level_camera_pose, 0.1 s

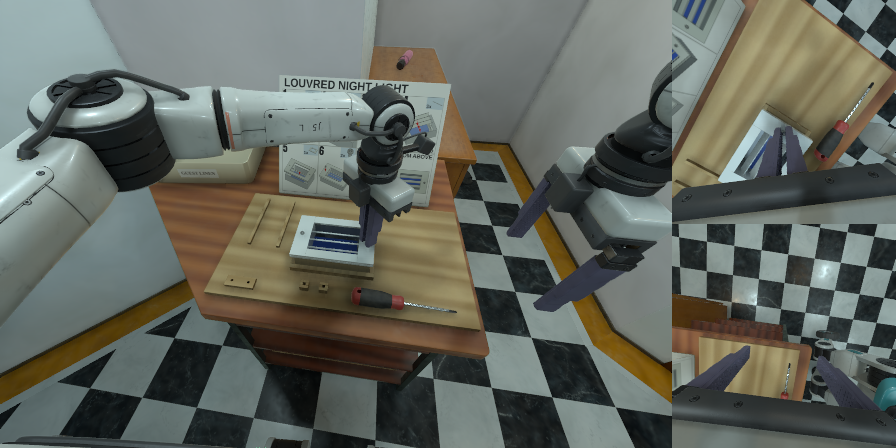R 303 340 222, 0 100 0, -15 0 -99, 123. L 67 419 338, 0 100 0, 55 -1 -84, 8. Base. Head 4 48. Camera 1299, 0 74 67, 100 0 0
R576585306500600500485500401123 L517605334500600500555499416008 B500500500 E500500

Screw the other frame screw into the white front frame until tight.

L517605334500600500556499417018
